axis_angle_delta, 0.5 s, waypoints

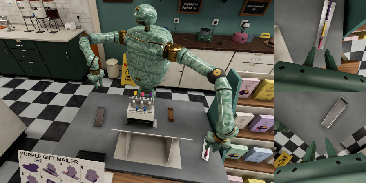R 460 -137 235, -1 0 -100, 100 1 -1, 30. L 338 692 94, 1 0 -100, -18 98 0, 29. Base. Camera 898 569 858, -60 -46 -66, -62 79 1

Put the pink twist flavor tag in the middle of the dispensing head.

right position: 0.0 0.0 0.0
left position: -0.2 0.0 -5.9; rotation: -0.20 0.33 -0.92 0.5
base: 0.0 0.0 0.0
